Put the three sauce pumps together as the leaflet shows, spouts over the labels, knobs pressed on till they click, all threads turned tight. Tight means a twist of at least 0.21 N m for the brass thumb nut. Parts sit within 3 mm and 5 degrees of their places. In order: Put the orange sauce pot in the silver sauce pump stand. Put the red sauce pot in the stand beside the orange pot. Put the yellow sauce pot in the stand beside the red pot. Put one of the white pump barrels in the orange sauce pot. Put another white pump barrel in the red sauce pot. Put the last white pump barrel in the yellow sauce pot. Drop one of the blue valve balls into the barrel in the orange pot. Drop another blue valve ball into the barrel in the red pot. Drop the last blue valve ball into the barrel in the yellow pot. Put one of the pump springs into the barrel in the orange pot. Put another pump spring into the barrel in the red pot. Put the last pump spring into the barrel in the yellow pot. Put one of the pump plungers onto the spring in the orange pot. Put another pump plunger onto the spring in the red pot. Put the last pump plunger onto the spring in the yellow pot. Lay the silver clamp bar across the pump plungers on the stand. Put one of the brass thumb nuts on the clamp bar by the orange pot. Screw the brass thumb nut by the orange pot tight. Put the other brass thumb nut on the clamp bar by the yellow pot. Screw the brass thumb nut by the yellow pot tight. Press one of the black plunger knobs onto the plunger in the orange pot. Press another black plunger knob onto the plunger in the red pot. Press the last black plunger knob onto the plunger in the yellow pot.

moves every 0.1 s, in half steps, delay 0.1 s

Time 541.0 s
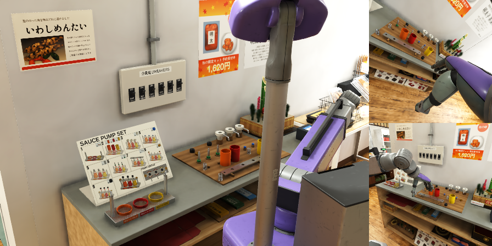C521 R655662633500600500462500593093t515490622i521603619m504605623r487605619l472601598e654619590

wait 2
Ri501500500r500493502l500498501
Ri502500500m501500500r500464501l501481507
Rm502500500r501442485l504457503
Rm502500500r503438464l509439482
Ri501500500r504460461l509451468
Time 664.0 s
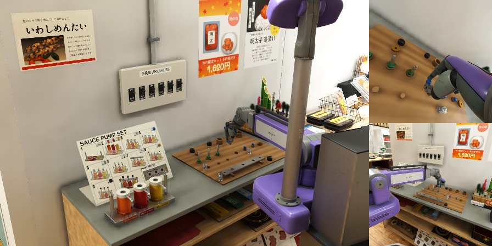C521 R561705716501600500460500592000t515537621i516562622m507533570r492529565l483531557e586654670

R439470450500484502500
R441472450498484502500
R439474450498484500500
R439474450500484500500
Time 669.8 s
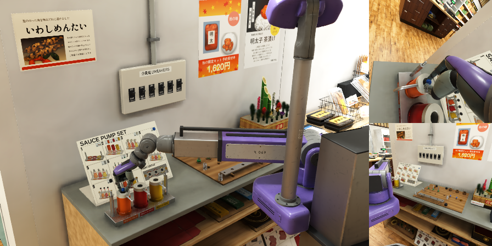C521 R438698582500600500400500506000t515536621i516562622m507533570r492529564l483531556e491647582

hold
hold
Rt501506498i501493498r500500499
R500500500t501500500i500501500r499500500
R502498500t500499500r499500500
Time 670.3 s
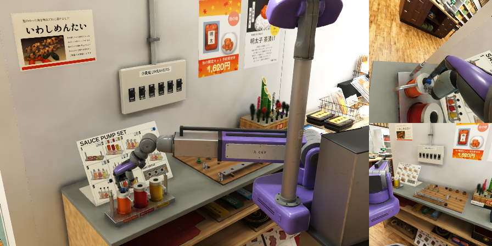C521 R438698582500600500400500506000t515536621i516562622m507533570r493529564l483531556e491647582

R502496500r500500499
R502492500t500499500i500501500r500500499
R502488500t500499500
R502480500t500496500i500504500
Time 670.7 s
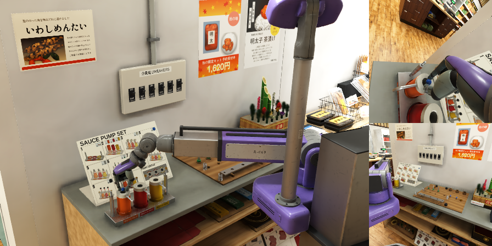C521 R438697582500600500400500506000t515534621i516564622m507533570r492528564l483531556e491647582

R502476502
R502480502t500495500i500504500m500500503r500500503l500500502
Rt500495500m500502506r499501506l499500505
Rt500495500m500501507l499501510
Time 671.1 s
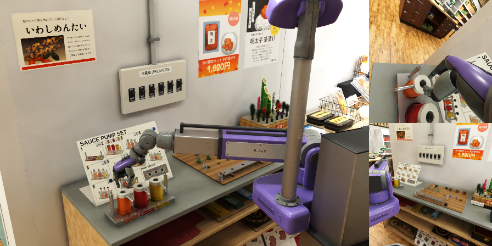C521 R438694582500600500400500506005t515530622i516568622m507533572r492528566l483531557e491644582

Rm500503511r499502509l500500506
Ri499500501l500500504
R504486504i499502501m499502509r500502506l500501507
R510466509498502500500i499500500
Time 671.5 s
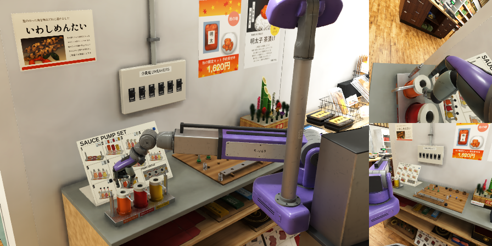C521 R438694582500600500400500506011t515526621i515570623m507535583r491530575l482531565e491644582

R522450527498506500500i500499500m500501502
R541442551500514500500m500501501
R558448574500520500500
R567456586500524500500
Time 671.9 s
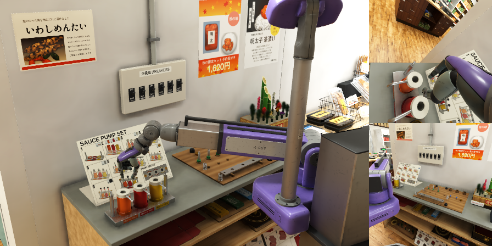C521 R443684589500600499401500512012t515526621i515569623m506536586r492532578l482532570e495637586

R573468592500526500500
R575476595502528500500
R577484595502528500500
R577490595500528498500
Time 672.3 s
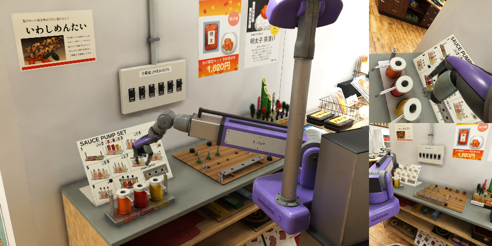C521 R457679607500600499404500529012t515526621i515569623m506537587r492532578l482532570e508632596

R576494597500526498500
R576498599502526498500
R576502597502528500500
R578506597502528500500
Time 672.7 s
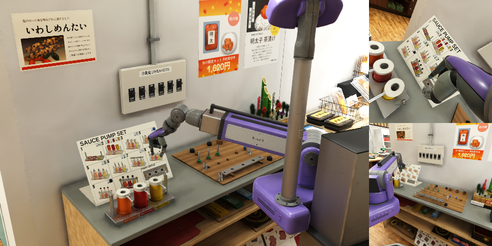C521 R470678623500600499410500544012t515526621i515569623m506537587r492532578l482532570e520631607

R578508597500528498500
R579510595500528498500
R577512593502528498500
R579512593502528498500
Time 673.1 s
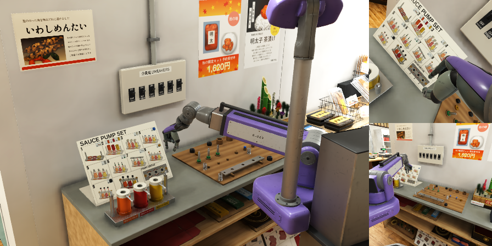C521 R485679642500600499420500560012t515526621i515569623m506537587r492532578l482532570e532633618

R579510593502526500500
R579510593502526500500
R581508593502528498500
R583508593500528498500
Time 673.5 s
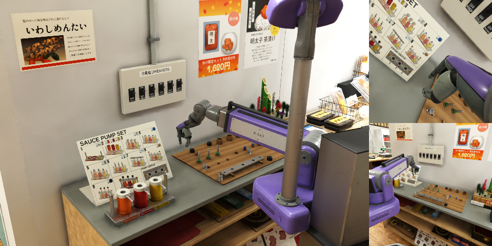C521 R500682660499600499432500573012t515526621i515569623m506537587r492532578l482532570e542635628

R583506589500526498500
R587506589502526500500
R587506585502526500500
R589506585502526498500
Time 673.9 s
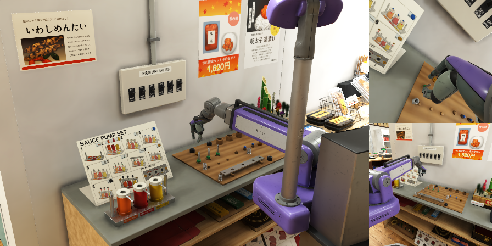C521 R518683679499600499448500585012t515526621i515569623m506537587r492532578l482532570e552636639

R591506584502526498500
R593506582502526498500
R594508578502524500500
R596510576500524498500
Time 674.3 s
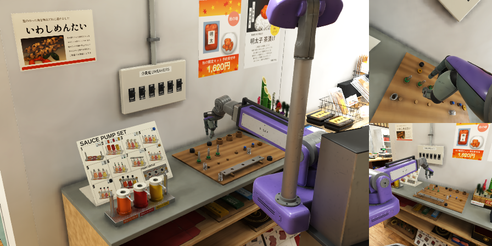C521 R535685695499600499463500593012t515526621i515569623m506537587r492532578l482532570e563637650

R596514576500524498500
R596516576502524498500
R596520574502524498500
R594522574502524498500
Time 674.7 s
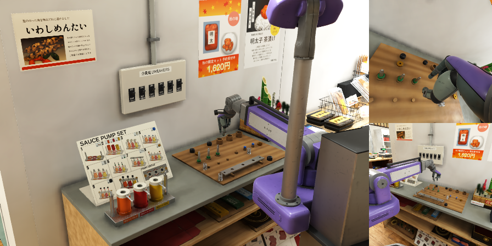C521 R554688710500600499478500598012t515526621i515569623m506537587r492532578l482532570e574639661

R594526576500524500500
R594530574500524500500
R592536574502524498500
R588542571502524498500
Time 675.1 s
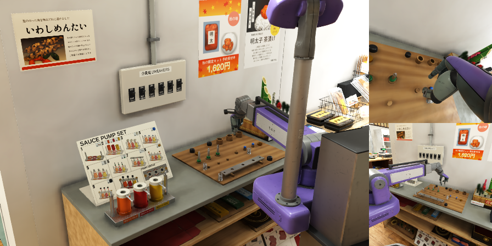C521 R572693725499600499494501600012t515526621i515569623m506537587r492532578l482532570e585643673

R580552565502522498500
R569562554502518500500
R550566537502512498500
R527560520
